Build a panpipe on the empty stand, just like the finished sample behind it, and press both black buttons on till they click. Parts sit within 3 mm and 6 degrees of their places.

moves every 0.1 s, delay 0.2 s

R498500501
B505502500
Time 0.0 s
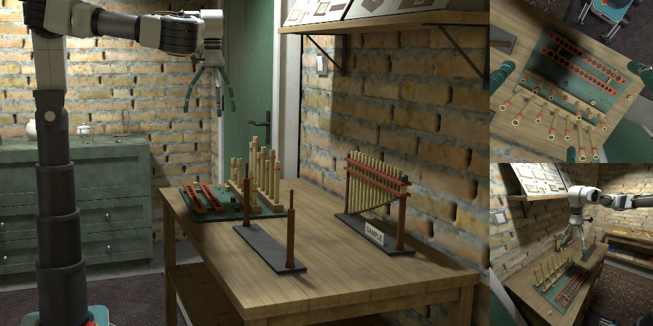C512 R473557701500600500473500596175t500404700i583548700m417548700e455499613

B517506500
B531511500
B540514500
B540515500
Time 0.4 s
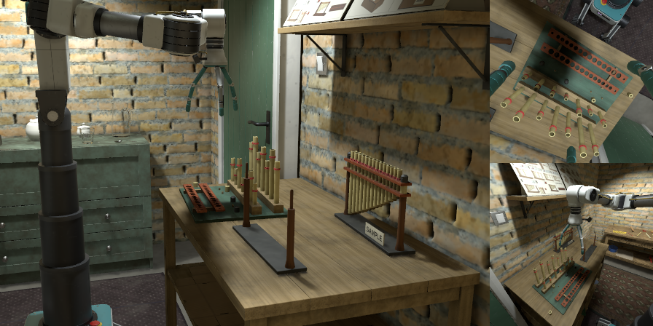C512 R477556703500600500473500596175t500404700i583548700m417548700e458499615

B531511500
B516505500
hold
hold
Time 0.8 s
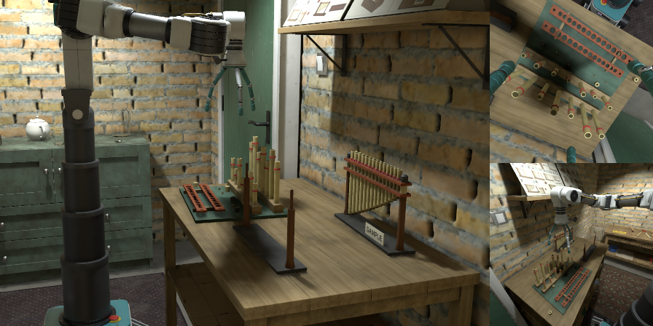C512 R491557715499600499473500596175t500404700i583548700m417548700e472499625

hold
hold
R500502503
hold
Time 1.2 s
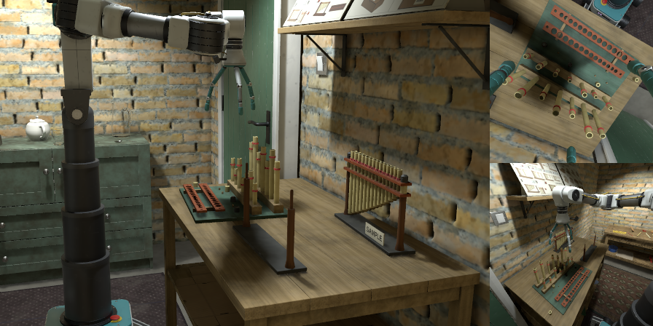C512 R491557712500600500473500596175t500404700i583548700m417548700e473499624

hold
hold
hold
hold
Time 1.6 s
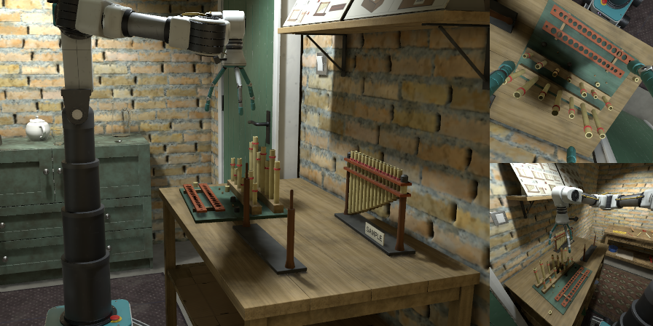C512 R491557713500600500473500596175t500404700i583548700m417548700e473499625

hold
R498503501e500504500
R498509501e499515500
R498518501e499527501
R499526500e498535501
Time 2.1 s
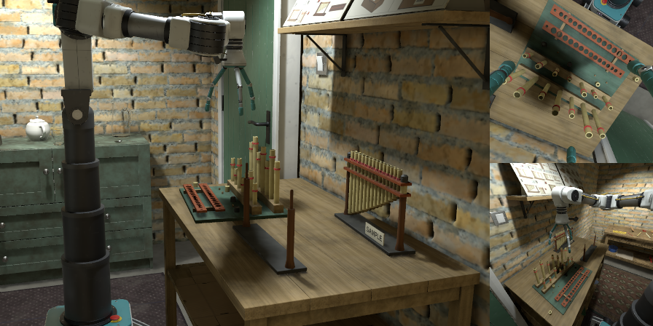C512 R491557713500600500473500596175t500404700i583548700m417548700e473499625

R499533500e498540501
R499534501e498539501
R499531501e499537501
R499530501e499535501
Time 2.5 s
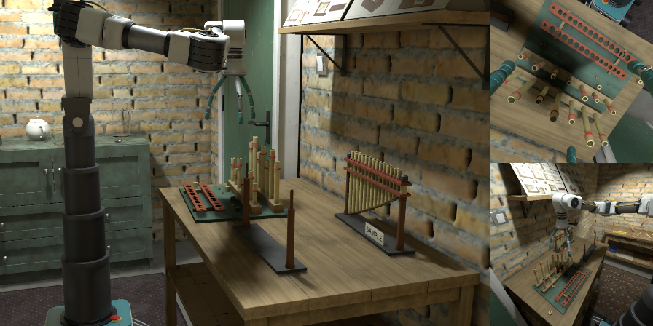C512 R491566713500600500473500596175t500404700i583548700m417548700e472510625

R498528500e499533500
R498527501e500531500
R499527501e500531500
R499529501e500533501
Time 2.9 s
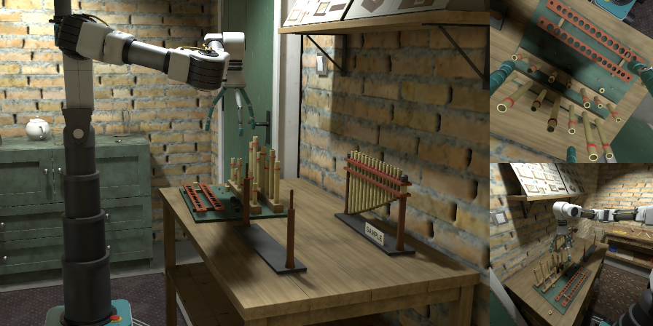C512 R491575713500600500473500596175t500404700i583548700m417548700e472522626

R499529501e500534501
R498528501e500534501
R498524501e501532502
R498517500e501526502
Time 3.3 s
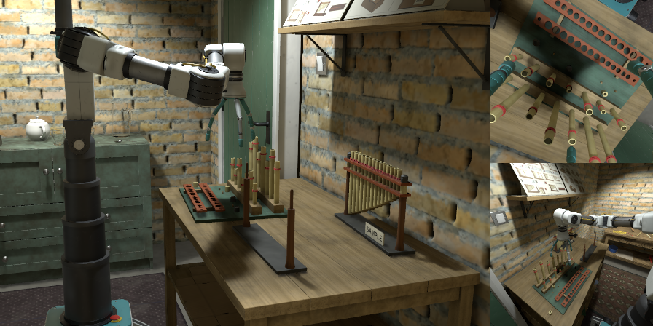C512 R491584713500600500473500596175t500404700i583548700m417548700e471533626

Re501516501
hold
hold
hold
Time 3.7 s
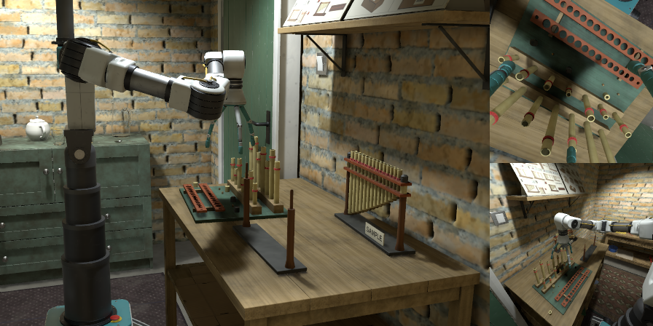C512 R491589713500600500473500596175t500404700i583548700m417548700e472542627

R496503501500495500500t500501500i499499500m501499500e501492496
R493505501500489500500t500507500i494497500m506497500e502485492
R489507500500481500500t500512500i490494500m510494500e504474490
R486509500500475500500t500511500i490495500m510495500e503478489
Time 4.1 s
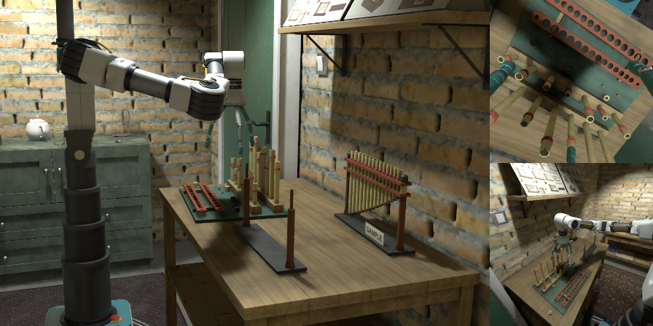C512 R490590713500600500471500596175t500405700i582547700m418547700e472543627

R484510499500471500500t500511500i491495500m509495500e501486490
R483511499500468500500t500511500i491495500m509495500
R482511499500468500500t500511500i491494500m509494500
R482511500500467500500t500511500i491494500m509494500
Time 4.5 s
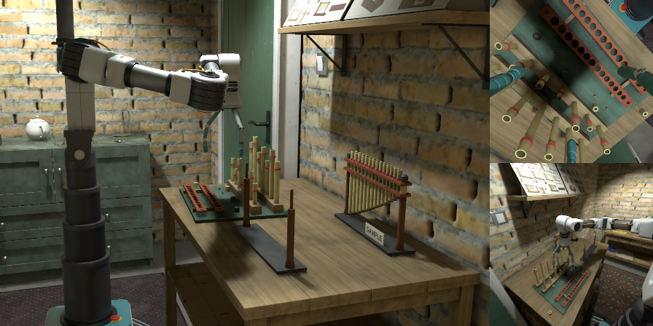C512 R486592713500600500446500584147t500421700i569540700m431540700e473537624

R482511500500468500500t500511500i491494500m509494500
R482512499500468500500t500511500i490495500m510495500
R482512499500468500500t500511500i490495500m510495500
R482511499500468500500t500511500i490495500m510495500
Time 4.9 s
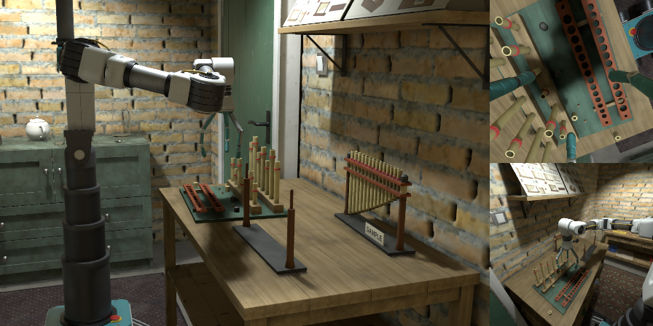C512 R481596713500600500419500559118t500436700i557532700m443532700e472537623

R483511500500468500500t500511500i490494500m510494500
R484512500500469500500t500512500i490494500m510494500
R485515500500472500500t500512500i490494500m510494500
R486516500500476500500t500512500i490494500m510494500
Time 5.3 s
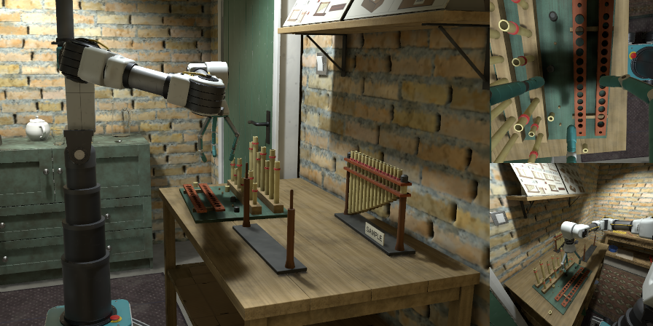C512 R475599712500600500403500526089t500451700i544526700m456526700e471539622

R488518500500480500500t500505500i491495500m509495500
R491519500500485500500t500504500i495497500m505497500
R493519500500489500500t500504499i497498499m503498499
R495519500500492499500t500512497i489493497m511493497
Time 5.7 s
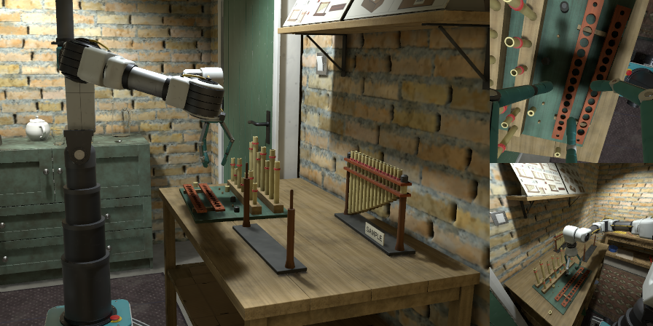C512 R471604712500600500400500500062t500463700i532519700m468519700e471541621

R495520500500493500500t500501500i499499500m501499500
R496520501500494500500t500497501i502501501m498501501
R496520501500495500500
R496520501500495500500
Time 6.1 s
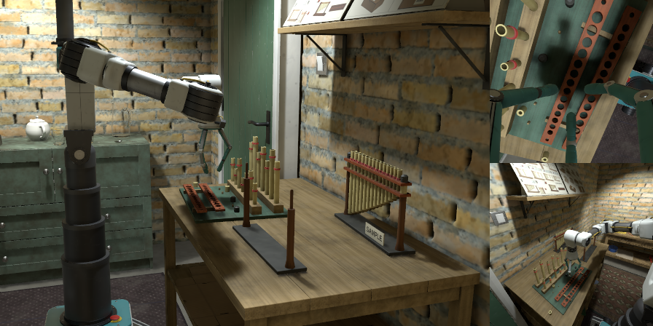C512 R470610712500600500401500490049t500469699i527515699m473515699e470544621

R496520501500495499500
R496520501501495499500
R496520500501495499500
R496520500500495500500
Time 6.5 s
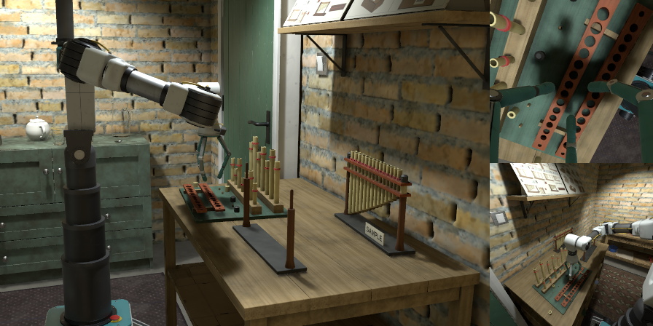C512 R469617712500600500401500484056t500466699i530517700m470517700e469547621

R496519500500495500500
R497517501500495500500
R497512501
R498507500
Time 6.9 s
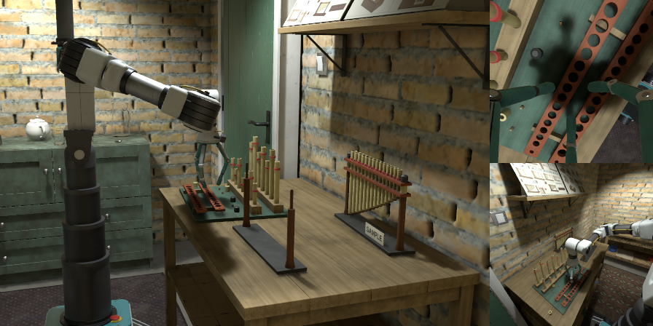C512 R468623712500600500402500478056t500466699i530517700m470517700e468550621

hold
hold
hold
hold
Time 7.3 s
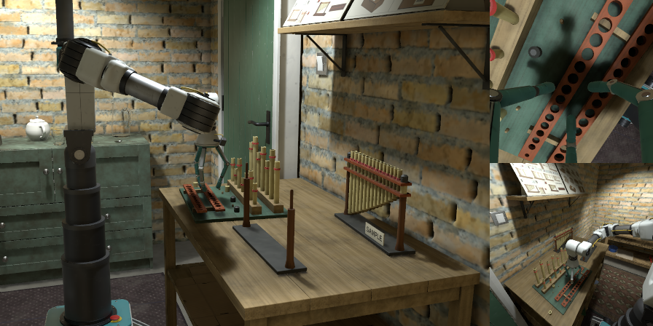C512 R468625712500600500403500476056t500466699i530517700m470517700e467551621

hold
R498501502
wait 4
R499507501
R499513501
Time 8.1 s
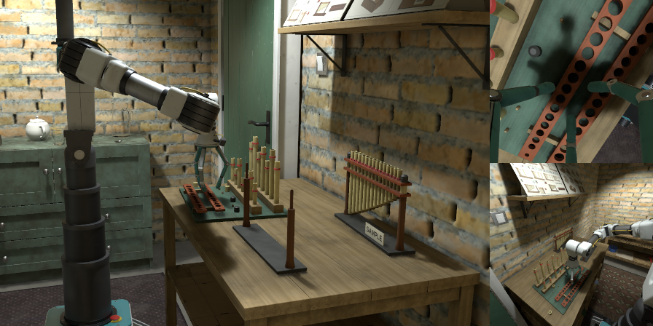C512 R468625712500600500403500476056t500466699i530517700m470517700e467551621

R499518501
R500519500
R500517500
R499515500
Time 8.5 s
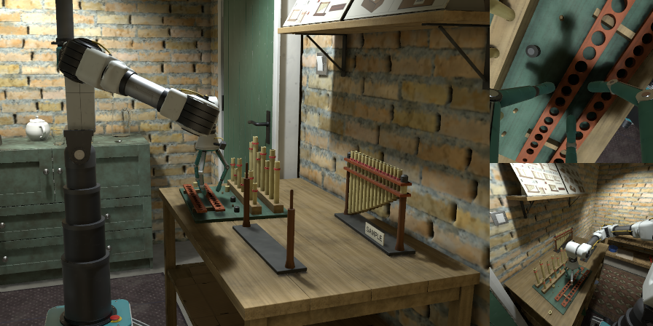C512 R468629712500600500403500476056t500466699i530517700m470517700e467553621

R499510501
hold
hold
Rt500503500i497499500m503499500
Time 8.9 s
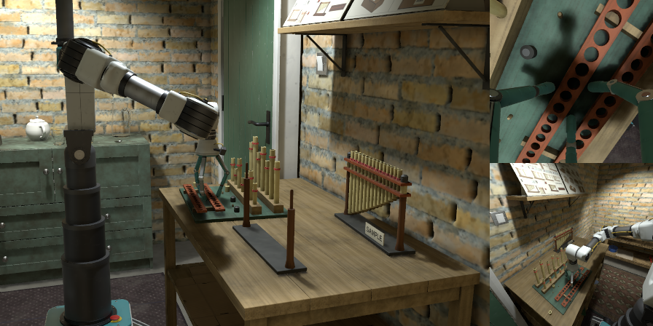C512 R468633712500600500403500476056t500466699i530517700m470517700e466555621

Rt500505500i495498500m505498500
Rt500505500
Rt500505500i496497500m504497500
Rt500505500i496497500m504497500
Rt500501500i496497500m504497500
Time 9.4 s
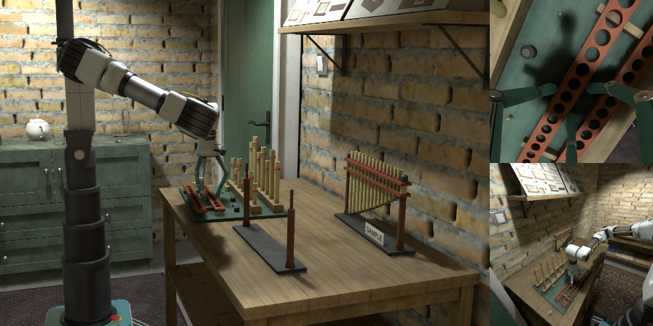C512 R468634712500600500403500476048t500470700i526515700m474515700e466555621

Ri500499500m505497500
Ri501500500m505497500
Rm505497500
Rt500501500m505496500
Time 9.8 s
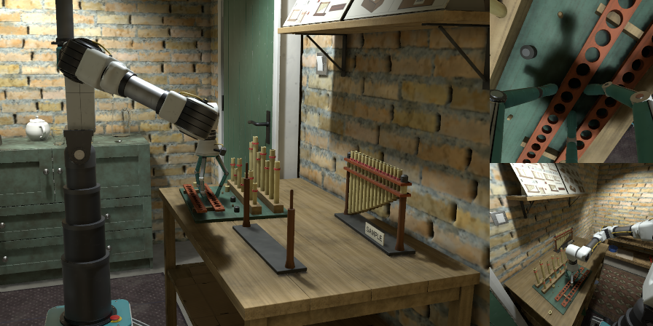C512 R468633712500600500403500476042t500471700i523514700m479513700e466555621

Rm505495500
Rm506495499
Rt500505499i495497499m505495498
Rt500508498i493496498m506495497
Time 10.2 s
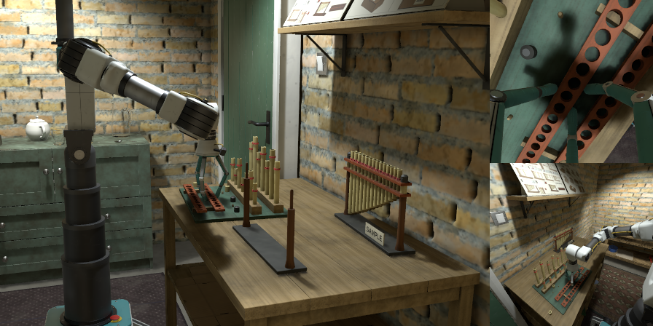C512 R468633712500600500403500476041t500470700i524514700m482512701e466555621

Rt500509498i493496498
Rt500507498i497497499m504494498
Ri497497499m505493498
hold
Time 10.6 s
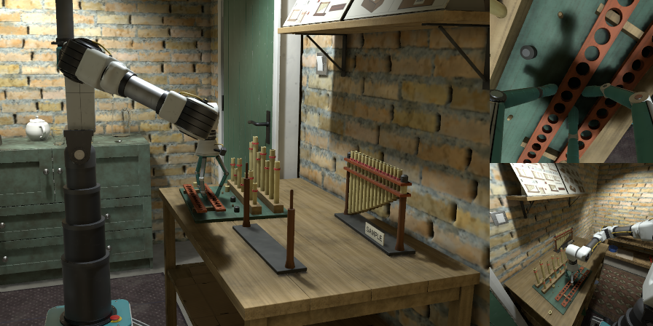C512 R468634712500600500403500476035t500471700i519512699m485512700e466555621

hold
R499491500
R500480498500502500500
R503466494500506500500
R505455489500510500500e507471486
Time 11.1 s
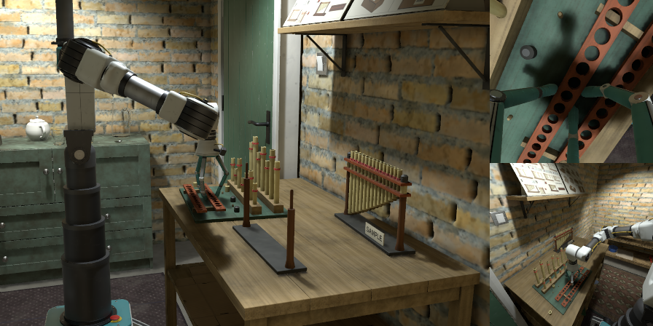C512 R468633712500600500403500476034t500471699i519512698m485512700e466555621

R507444484499513500500e507467482
R510437480499516500500e505465479
R512438476499520500500e502466476
R515444471499524500500e498469471
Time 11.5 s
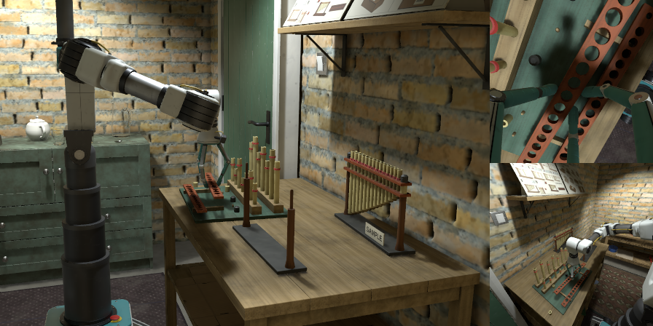C512 R470620709500600501401501485034t500471699i518512698m485512700e468548617

R517454467500528501500e494472468
R518462463500531501500i499497500m503492498e491475466
R520467461500533501500
R520469460499534500500
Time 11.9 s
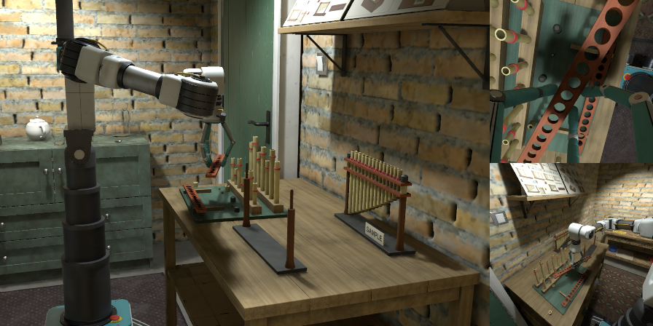C512 R475601700500600500401500510034t500471699i518512698m485512700e467538609

R521469461499534500500
R521471461499534500500
R521477460499534500500
R520484460500534500500
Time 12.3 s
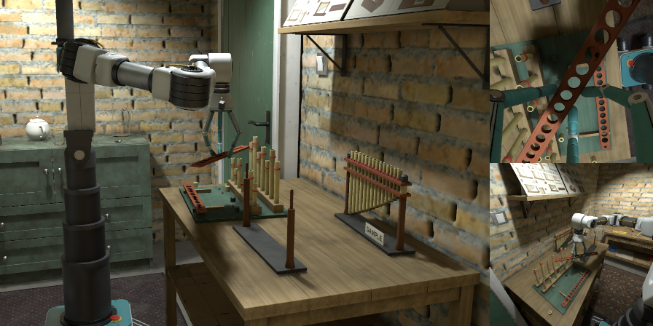C512 R481590687500600500411500546034t500471699i518512699m485511699e463532598

R520491460500534500500
R521496460499534500500
R521499460499533500500
R521499460499533500500
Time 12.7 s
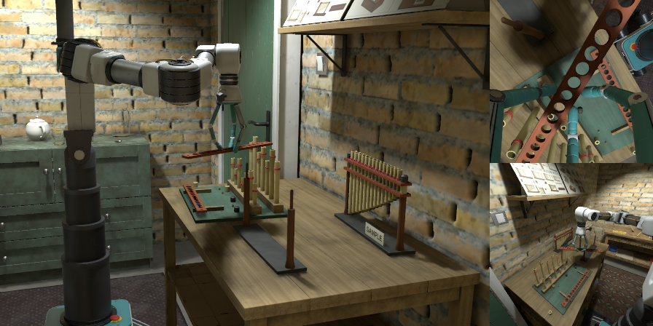C512 R487584676500600500432500573034t500471699i518512699m485511699e458528589

R521499460499534500500
R520499460499534499500
R521500460500534499500t500507499i500496499e482492480
R521500460500534499500
